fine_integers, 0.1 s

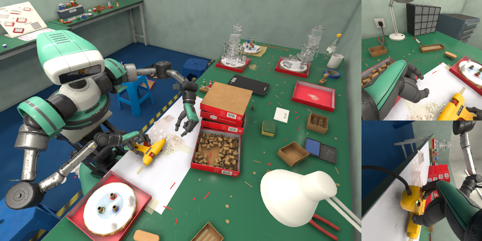R 444 14 41, 69 14 -71, -8 99 12, 57, tips 16 11 124, 24 89 126, 6 76 125, -10 43 56, -22 41 50. L 602 110 161, -24 -62 -74, -93 37 -1, 16, tips 15 -25 124, 15 -68 126, 7 -43 74, -10 -40 66, -21 -39 60. Base. Camera 923 -393 809, -38 61 -70, 86 52 -2
44379,1379,4140,-445,23691,1778,5698,1618,1071,12429,2405,8940,12557,607,7597,12470,-1030,4296,5573,-2239,4149,5036,60185,11008,16073,13926,-20594,5410,1569,1523,-2515,12437,1507,-6841,12551,651,-4328,7392,-1002,-4002,6611,-2124,-3878,5977,0,0,0

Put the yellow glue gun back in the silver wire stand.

44361,1360,4002,-443,23679,1776,4163,1602,2618,12333,2232,7316,12521,604,7593,12474,-1039,4308,5562,-2207,4150,5026,60153,10985,16097,13926,-20599,5412,1604,1536,-2510,12439,1452,-6761,12547,640,-4344,7383,-1009,-4004,6584,-2134,-3926,5951,-2,-5,-1
